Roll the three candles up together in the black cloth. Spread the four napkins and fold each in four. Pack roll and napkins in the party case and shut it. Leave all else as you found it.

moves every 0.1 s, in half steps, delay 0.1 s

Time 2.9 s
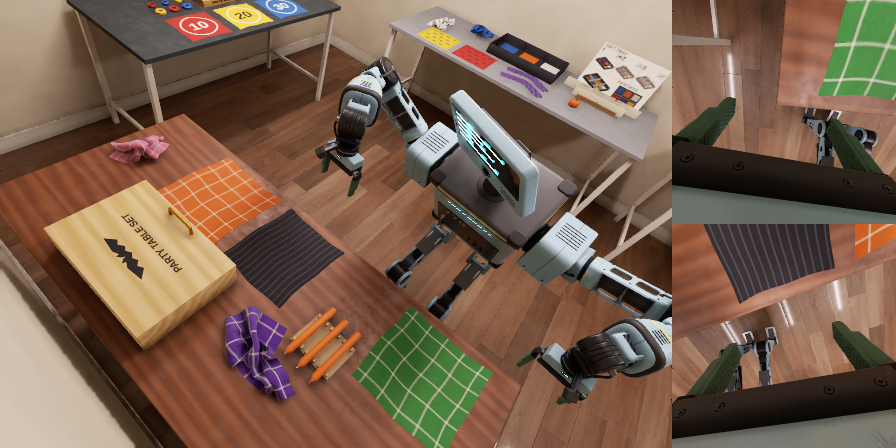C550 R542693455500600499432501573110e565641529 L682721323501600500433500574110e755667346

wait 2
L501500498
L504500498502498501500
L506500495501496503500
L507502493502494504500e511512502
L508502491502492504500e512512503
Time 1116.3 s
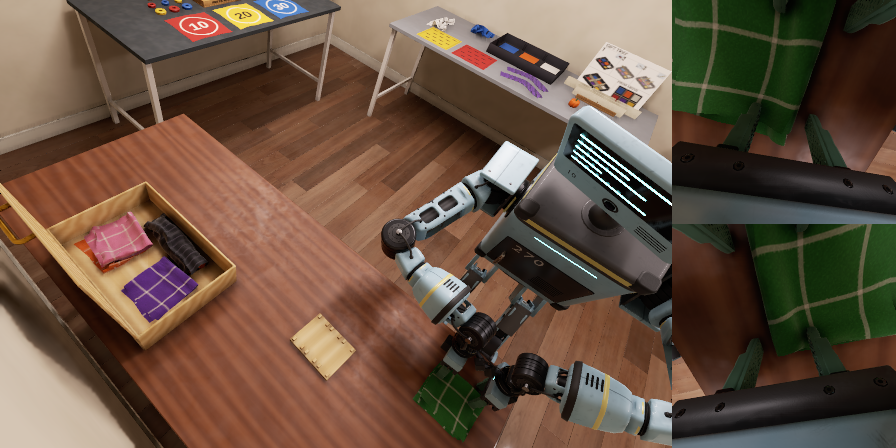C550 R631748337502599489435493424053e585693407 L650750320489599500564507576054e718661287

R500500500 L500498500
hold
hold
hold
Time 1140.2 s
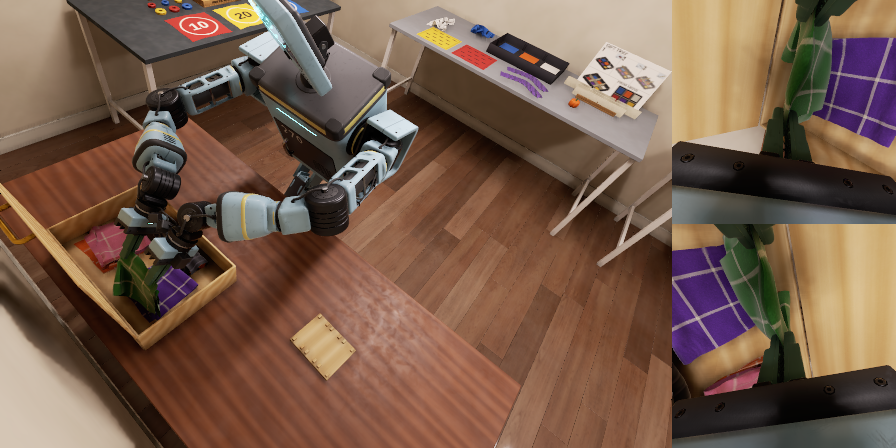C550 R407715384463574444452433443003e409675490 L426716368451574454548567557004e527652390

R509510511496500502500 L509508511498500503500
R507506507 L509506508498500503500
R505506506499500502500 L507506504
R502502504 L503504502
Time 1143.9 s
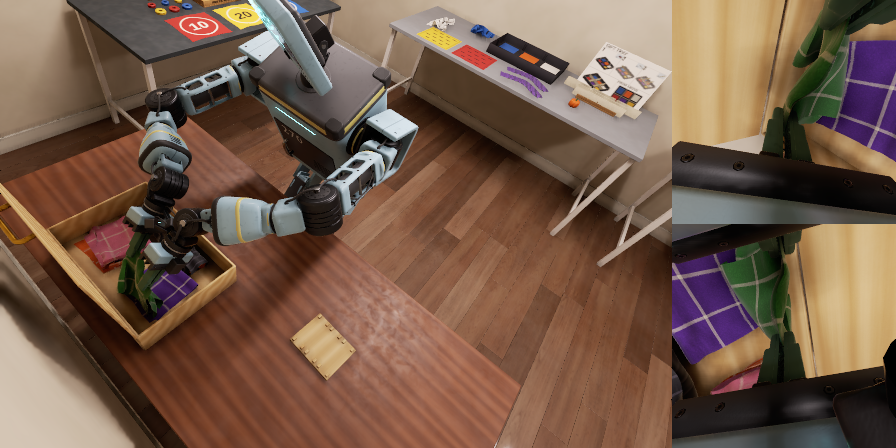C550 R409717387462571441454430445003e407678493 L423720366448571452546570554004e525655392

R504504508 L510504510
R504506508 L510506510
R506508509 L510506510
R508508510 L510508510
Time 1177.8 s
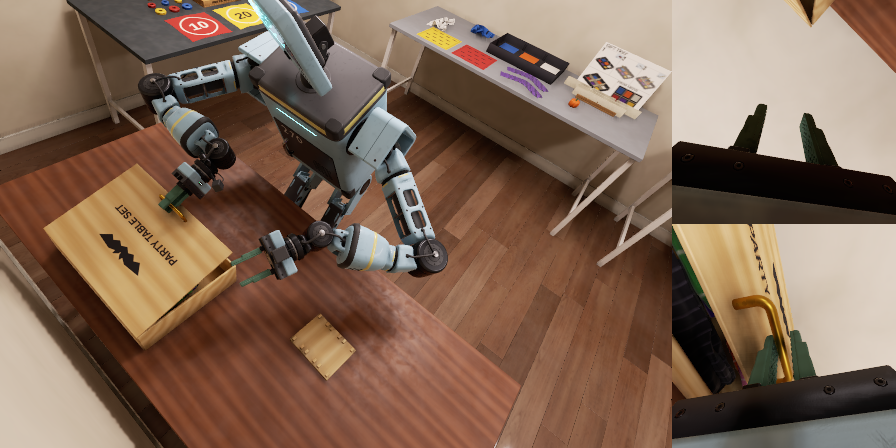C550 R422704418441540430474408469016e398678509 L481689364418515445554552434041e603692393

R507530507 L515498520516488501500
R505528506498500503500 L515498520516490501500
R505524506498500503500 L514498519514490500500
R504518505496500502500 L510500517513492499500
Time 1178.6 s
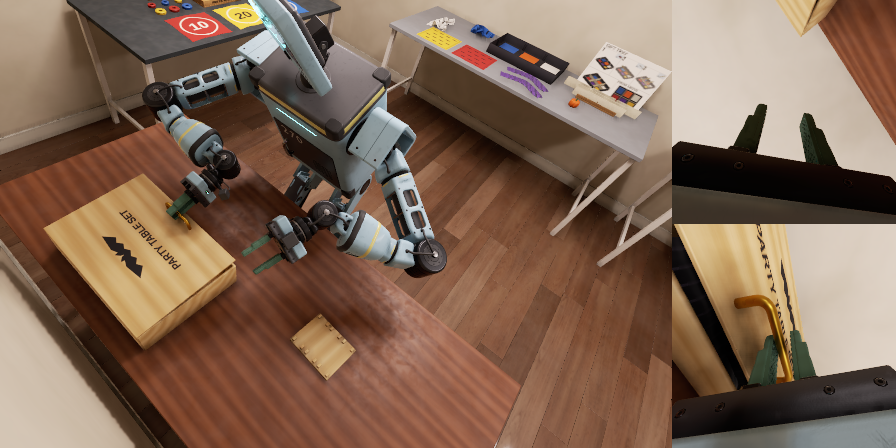C550 R424713421440535428478406474016e399685510 L486688371425524439560563451041e601693393

hold
hold
R500500500
R500504500
R502506501499500502500
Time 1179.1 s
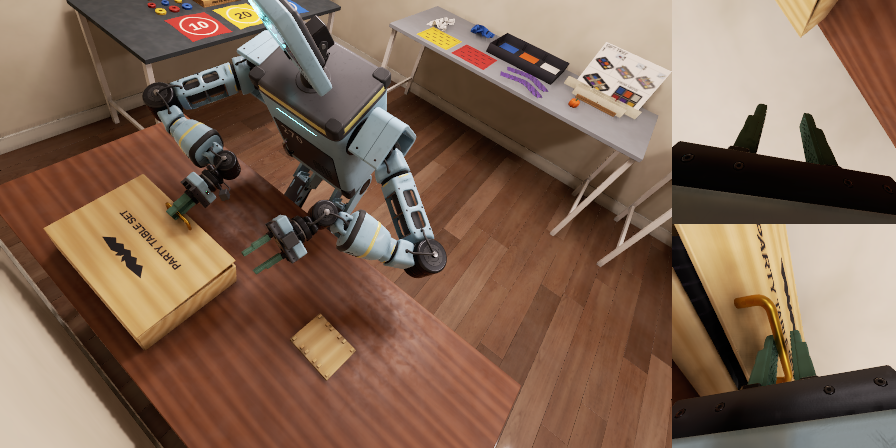C550 R424714421439535428478406474016e399685510 L486688371425524439560563451041e602693393

R502506501
R502506501
R500506500
R503506499499500502500
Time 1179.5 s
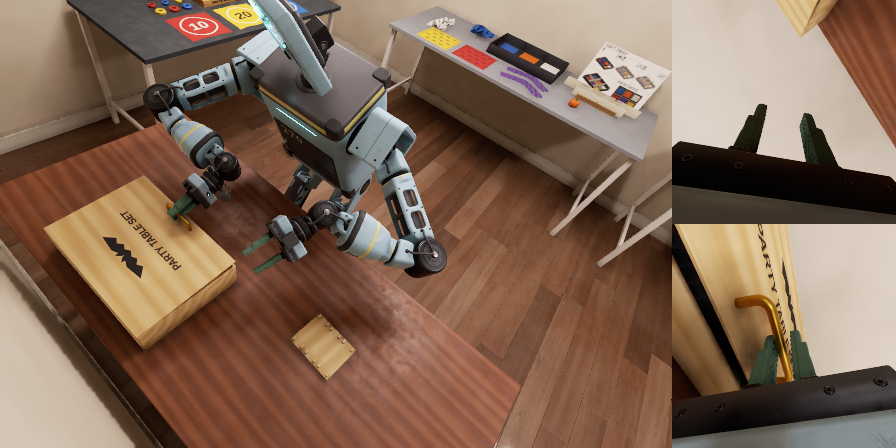C550 R424715421439534428478406474016e399686510 L486688371425524439560563451041e602693393

R503506499
R502508501
R500506500
R500506500499500502500
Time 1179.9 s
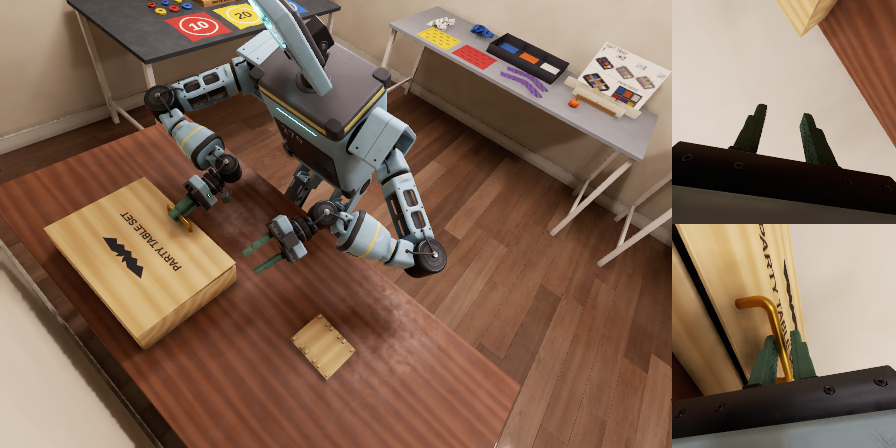C550 R425717421439533428479406475016e400687510 L486688371425524439560563451041e602693393

R500506500
R500506500e500496500
R500504500
R500504500497500501500
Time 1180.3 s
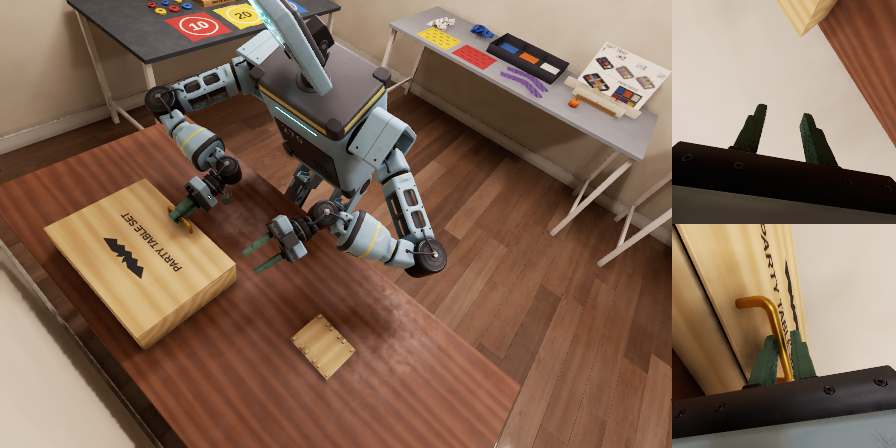C550 R425718421439532428480405475016e400687510 L486688371425524439560563451041e602693393

R502508501
R502506501
R502506501
R502506501
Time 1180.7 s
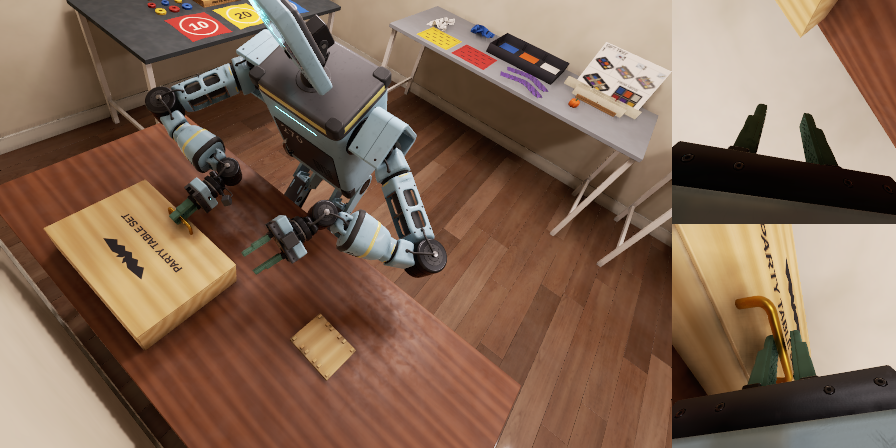C550 R425719421439531428480405476016e400688510 L486688371425524439560563451041e602693393

R502506501
R499506502
hold
R500502500
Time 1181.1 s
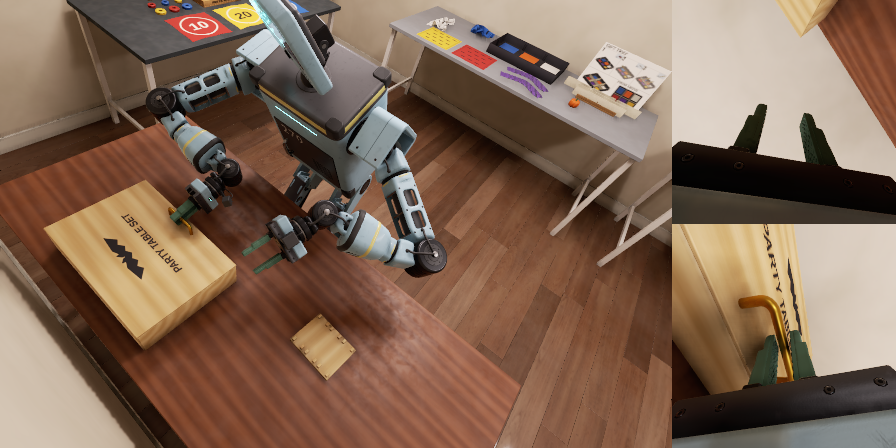C550 R425720421439531427480405476016e400688510 L486688371425524439560563451041e602693393

hold
hold
R505496506499500502506
R510494514
R513494516
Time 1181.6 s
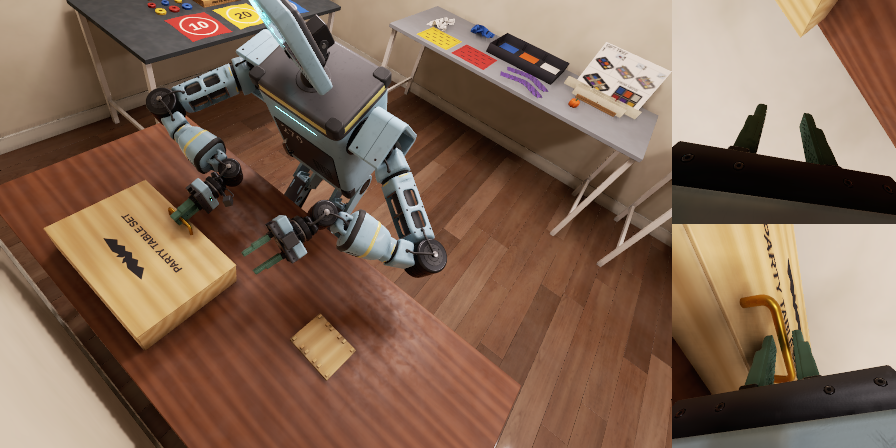C550 R426720423438530427480405477022e400689510 L486688371425524439560563451041e602693393

R513492516
R513492513
R513492513
R513492513
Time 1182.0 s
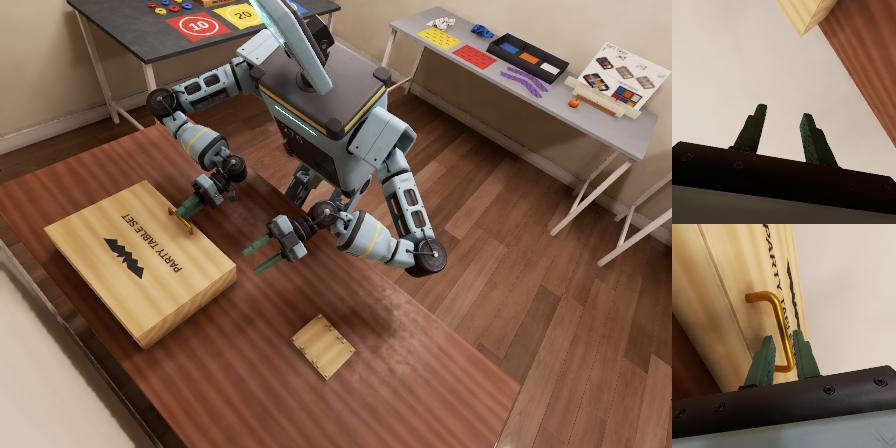C550 R429719426438531427480405477022e400689511 L486688371425524439560563451041e602693393

R512494515e499496497
R508496510
hold
hold
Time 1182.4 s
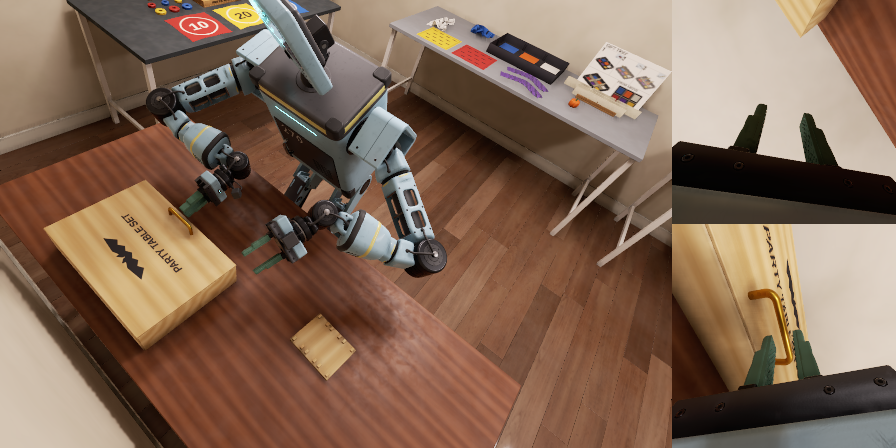C550 R431717428438530427480405477022e400689510 L486688371425524439560563451041e602693393

hold
R503500502500500500540
R507498507500500500540
R513494513501500498540
R514488519501500498531
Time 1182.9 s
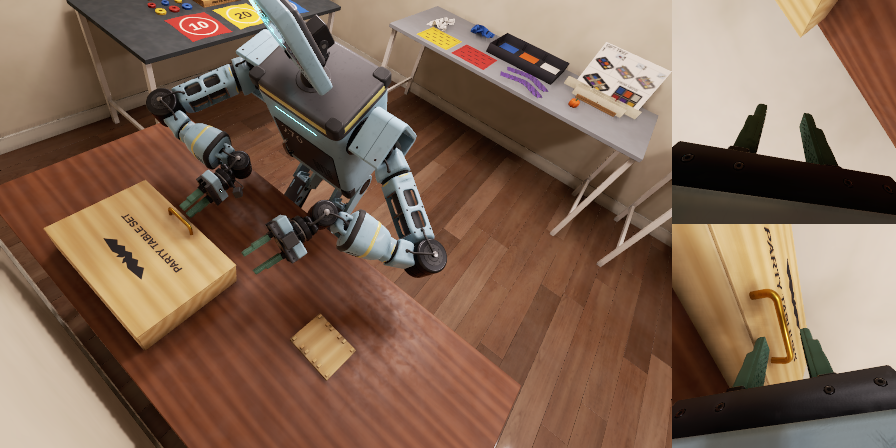C550 R432717430439531427480405476053e401689510 L486688371425524439560563451041e602693393

R516482523505500496500
R516478523507500493500
R514472522508500491500
R511472520511500491500
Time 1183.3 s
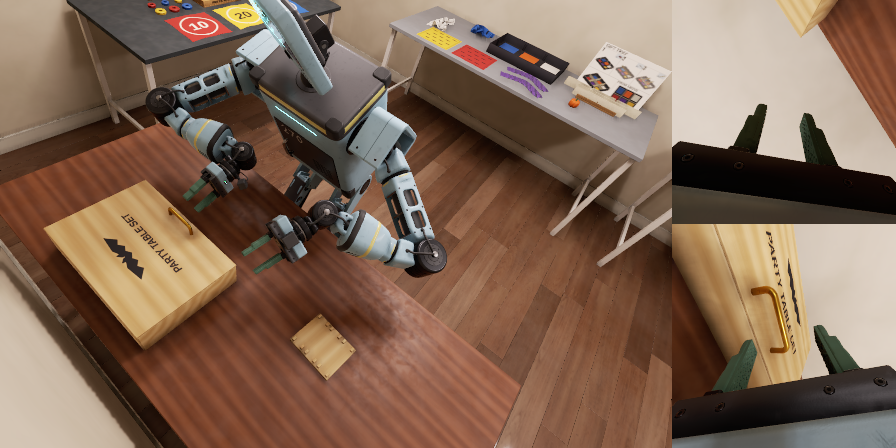C550 R435712435440537429476407472069e400688510 L486688371425524439560563451041e602693393

R509472516511500491500
R507476514510500492500
R505482511508500496500e496484495
R503488507505500496500
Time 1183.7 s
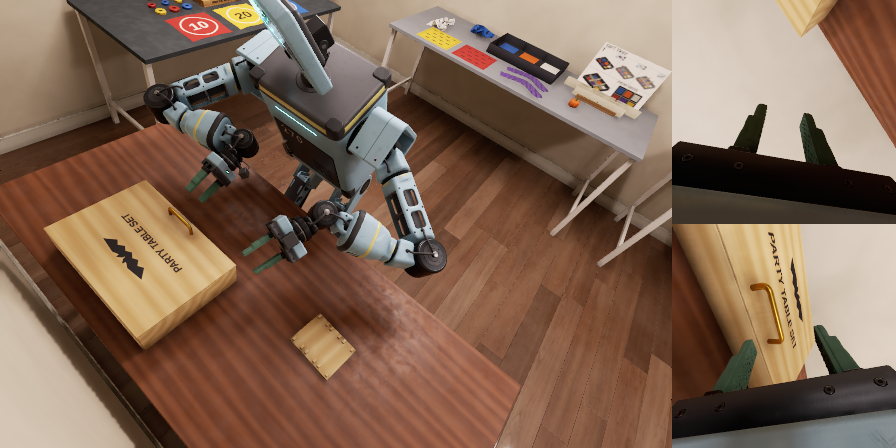C550 R437707438443546432471411465069e399685510 L486688371425524439560563451041e602693393

hold
hold
hold
B497500500
R500500500 B487500500
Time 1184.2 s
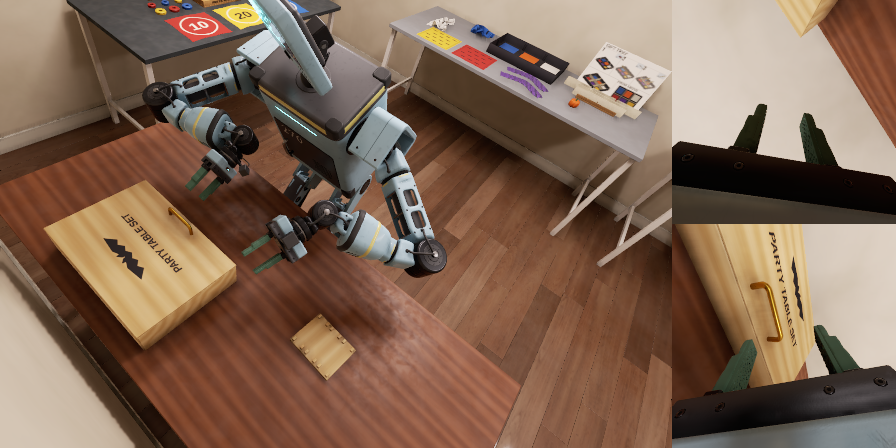C550 R437706438443547432470412464069e399684510 L486688371425524439560563451041e602693393

B473500500
L505494506500500500500 B460500500
B449500500
B442500501
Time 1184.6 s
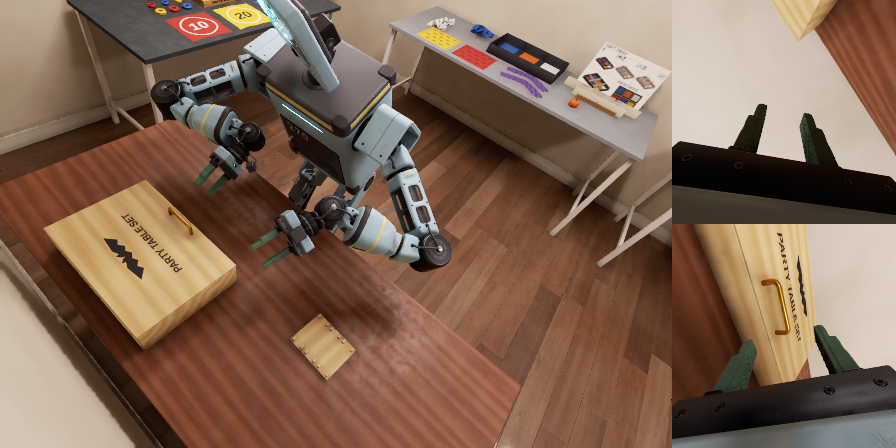C550 R445706448444547432470412464069e409684522 L494688381425525439560563451041e612693405

B439500501
B440500500
B444500500
L498502499 B451500500
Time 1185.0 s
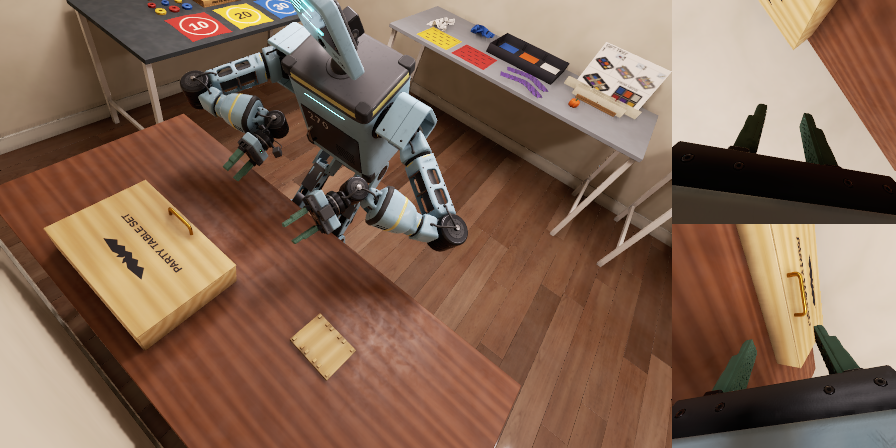C550 R461706466444547432470412464069e422684537 L510688399425524439560563451041e625693420

B462500500
B475500500
B489500500
hold
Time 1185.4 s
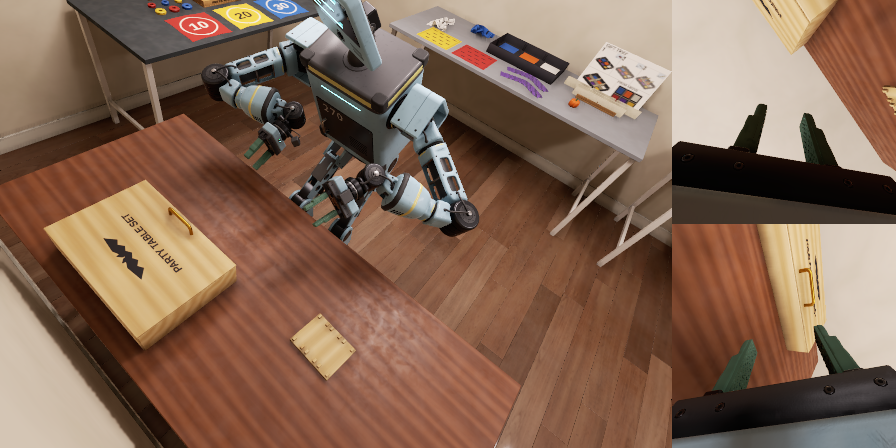C550 R473706480443547432470411464069e434684551 L522688413425524439560563451041e637693434

hold
hold
hold
hold
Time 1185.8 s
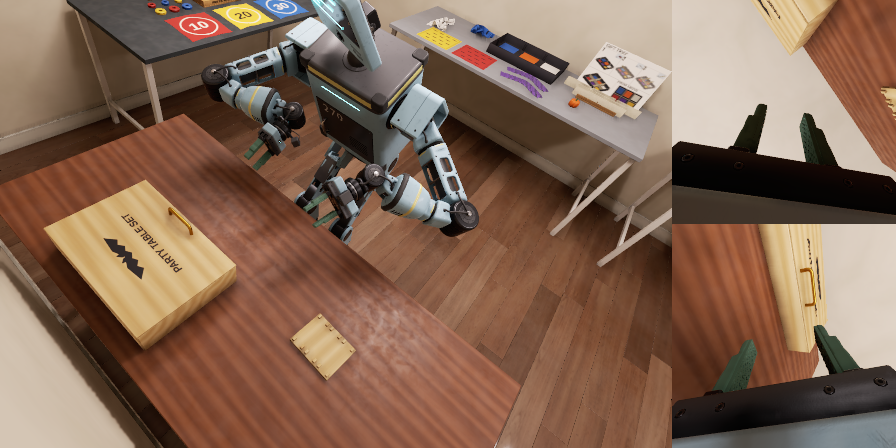C550 R472706479444547432470412464069e433684551 L521688412425525439560563451041e636693434

hold
hold
hold
hold
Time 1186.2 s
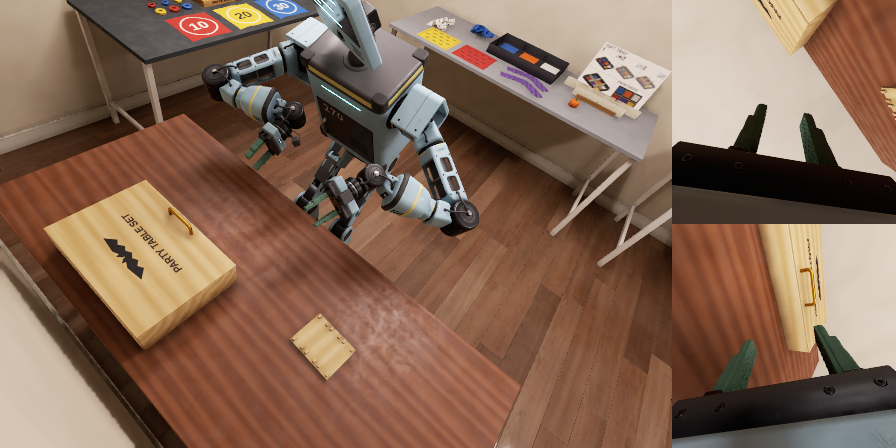C550 R472706479444547432470412464069e434684551 L521688412425524439560563451041e636693434

hold
hold
hold
hold
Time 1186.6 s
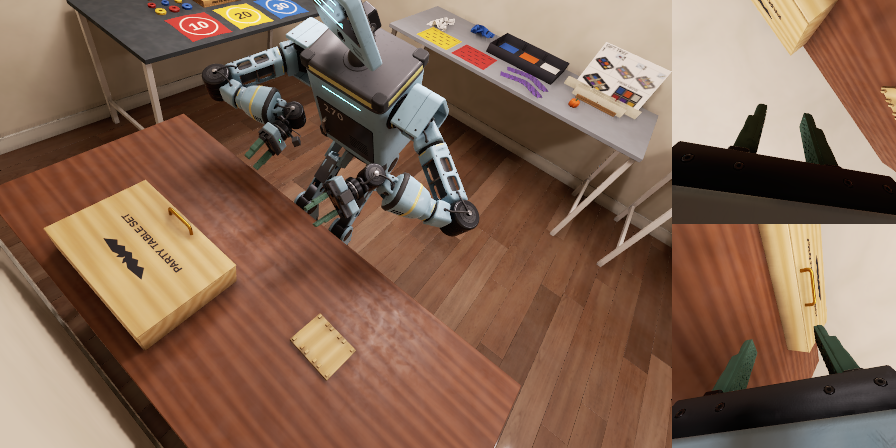C550 R472706479444547432470412464069e434684551 L521688412425524439560563451041e636693434

hold
hold
hold
hold
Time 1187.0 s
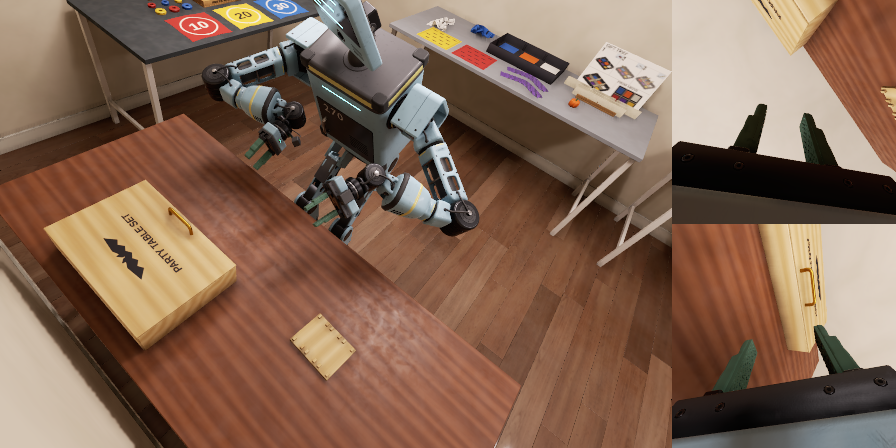C550 R472706479444547432470412464069e434684551 L521688412425524439560563451041e636693434

done
